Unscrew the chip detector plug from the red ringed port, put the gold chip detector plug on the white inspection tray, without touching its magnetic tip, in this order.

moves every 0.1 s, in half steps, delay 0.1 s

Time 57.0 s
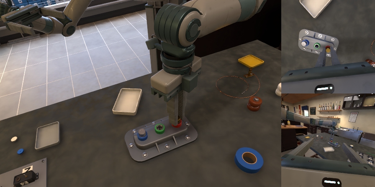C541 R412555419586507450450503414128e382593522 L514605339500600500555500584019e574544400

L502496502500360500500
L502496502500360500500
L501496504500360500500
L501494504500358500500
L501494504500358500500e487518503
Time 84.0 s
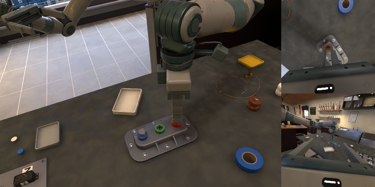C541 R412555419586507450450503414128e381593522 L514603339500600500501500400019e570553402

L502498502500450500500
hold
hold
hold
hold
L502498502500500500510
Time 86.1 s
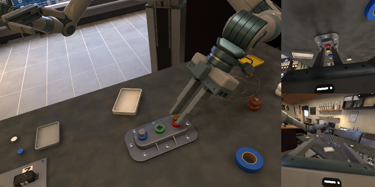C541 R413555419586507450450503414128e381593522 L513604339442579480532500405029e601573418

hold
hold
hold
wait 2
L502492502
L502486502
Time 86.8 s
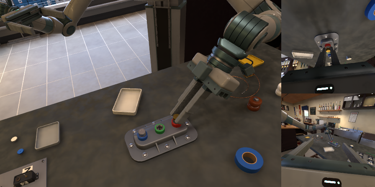C541 R413555419586507450450503414128e382593522 L513604338441578480532500405019e601573418

L500474502
L499464504
L499454504
L499450504497504497500
L494454509478520487500
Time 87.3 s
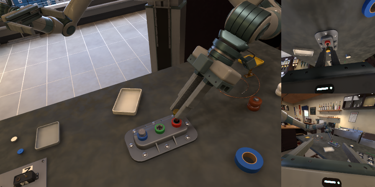C541 R413555419586507450450503414128e382593522 L513597339442579480532500405019e601570417

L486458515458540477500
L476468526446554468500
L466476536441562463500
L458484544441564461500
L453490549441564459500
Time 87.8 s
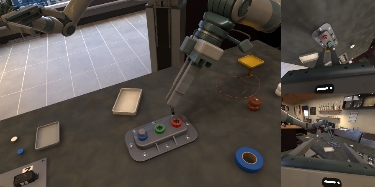C541 R413555419586507450450503414128e382593522 L509591343450582472497466406019e602567415

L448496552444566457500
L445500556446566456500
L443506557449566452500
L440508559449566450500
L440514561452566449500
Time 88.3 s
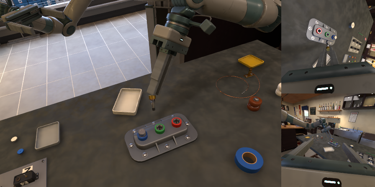C541 R413555419586507450450503414128e382593522 L497591355461582458438443446000e597564412

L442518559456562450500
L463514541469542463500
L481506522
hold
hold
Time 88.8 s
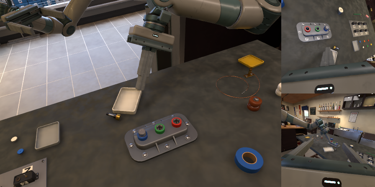C541 R412555419586507450450503414128e382593522 L489594362468581451414454479000e590564410

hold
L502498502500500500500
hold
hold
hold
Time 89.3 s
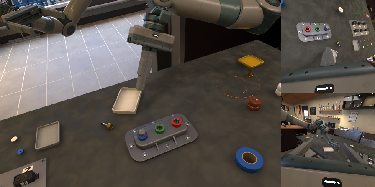C541 R412555420586507450450503414128e381593522 L489594362468581451414454479000e590564410

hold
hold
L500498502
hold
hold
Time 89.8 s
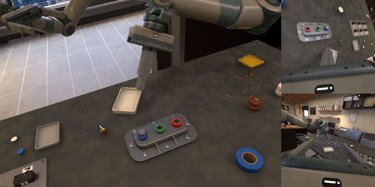C541 R412555420586507450450503414128e381593522 L489594362468581451414454479000e590564410

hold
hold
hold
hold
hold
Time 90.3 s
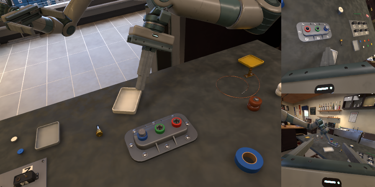C541 R413555419586507450450503414128e381593522 L489594362468581451414454479000e590564410

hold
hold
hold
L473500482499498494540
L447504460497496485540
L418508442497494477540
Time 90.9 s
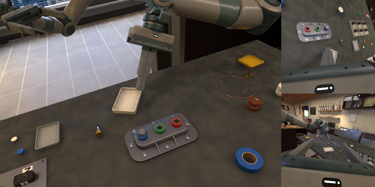C541 R413555420586507450450503414128e382593522 L487594361470582451413455478015e585564408

L406514433496492471511
L403518430497490467500
L405522430496490462500
L416528435494490460500
L426534443493490458500e320448508
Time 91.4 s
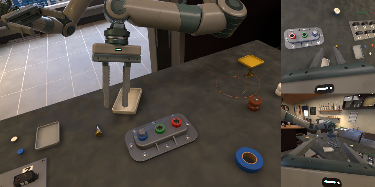C541 R412555419586507450450503414128e381593522 L467599346492585449407476473042e549558404

L445538453493488458500e334446520
L461534465494490462500e353456528
L480522479495492474500e398478527
Le447492517
hold
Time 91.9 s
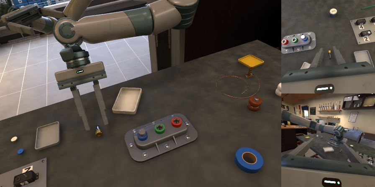C541 R412555420586507450450503414128e381593522 L456606338519582447406500467042e523550408

hold
hold
hold
L502514500500500500493
L502530500
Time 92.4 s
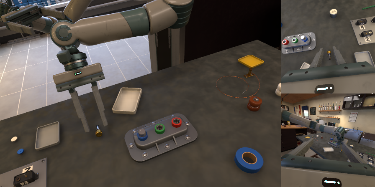C541 R412555420586507450450503414128e381593522 L457606338519582446406500467042e523551408

L502538500
L502534500
L502524500500502502500
L502518500
L504510501
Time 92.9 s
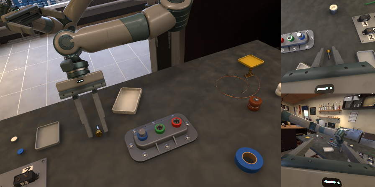C541 R412555420586507450450503414128e381593522 L456613337519582446406500467035e522554409

hold
hold
L503498503500500500465
hold
hold
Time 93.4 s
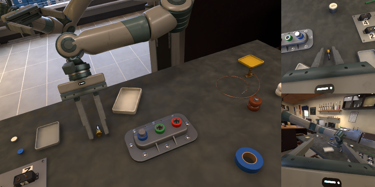C541 R412555420586507450450503414128e381593522 L457614337519582446405500467020e522554409

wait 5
L504498501
hold
hold
L505482503
L509464508500504500500
L514446521500512500500
L523440538500520500500
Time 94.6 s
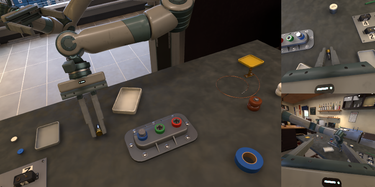C541 R412555420586507450450503414128e381593522 L457611338518582446405500469019e526553407

L535444557500532500500
L544454573500540500500
L551470585500544500500
L556484592502546500500
L557500594502544498500
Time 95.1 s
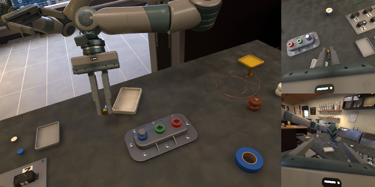C541 R412555420586507450450503414128e381593522 L465602351503581442400499494019e550553402

L555512594502542498500
L548522582502532498500
L539528568502522498500
L524520542
L512512521
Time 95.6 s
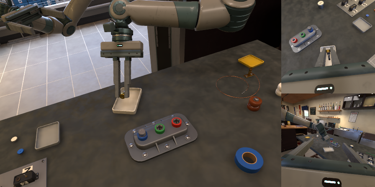C541 R413555420586507450450503414128e382593522 L475605368489582443402500519019e568557403

L505502507500502500500
hold
hold
hold
L500508502
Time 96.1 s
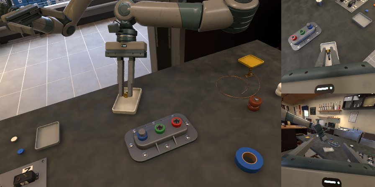C541 R412555419586507450450503414128e381593522 L476606369488582444402500520019e568557403

L499520504
L499526504500498500500
L499524504
L500520502
L500516502
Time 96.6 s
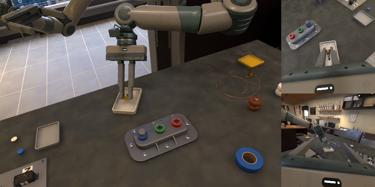C541 R412555420586507450450503414128e382593522 L476610370489582444402500519019e568560404

L502512502
L502510502500500500510
L502506502500500500508
hold
hold
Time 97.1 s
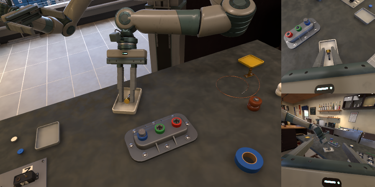C541 R412555420586507450450503414128e381593522 L476613370489582444402500519027e568561404

hold
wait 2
L502480502
L501462504e498476491
L502440509
L505426515
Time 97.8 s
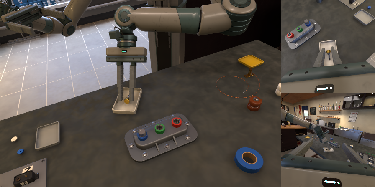C541 R412555419586507450450503414128e382593522 L475608370489582444402500519027e568558403

L507414526
L508404537500500500540
L509404545500500500540e491450486
L511410545500500500529e491432484
L509438535e495442487
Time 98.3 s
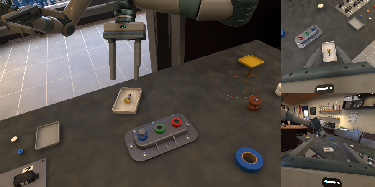C541 R412555420586507450450503414128e382593522 L477589378488582443402500520070e567548400

Le495464493
hold
hold
hold
hold
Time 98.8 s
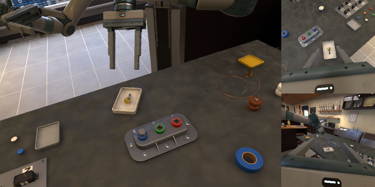C541 R412555419586507450450503414128e382593522 L478586380489582444402500519070e567544399

hold
hold
hold
hold
hold
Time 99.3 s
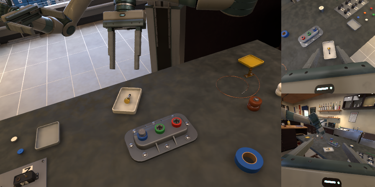C541 R412555420586507450450503414128e382593522 L478586380489582444402500519070e567544399

hold
hold
hold
hold
hold
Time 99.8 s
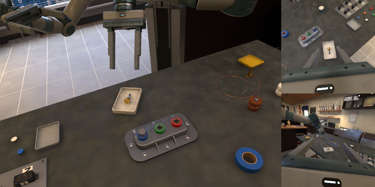C541 R412555420586507450450503414128e382593522 L478586380489582444402500519070e567544399

done
